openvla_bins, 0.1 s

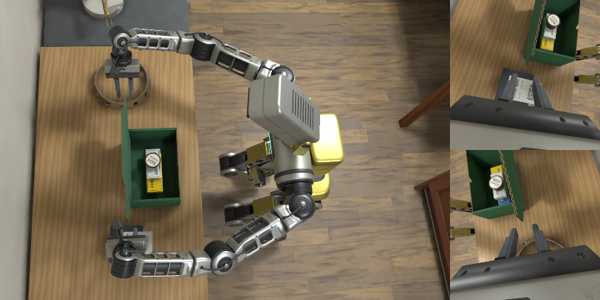R -349 -198 1580, -6 77 63, -99 4 -14, 31. L -304 260 1427, -14 -24 96, 99 -3 14, 32. Base. Camera 1650, 12 -32 -94

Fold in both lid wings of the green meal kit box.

128 128 128 128 128 128 72 127 127 128 128 128 128 74 128 128 128
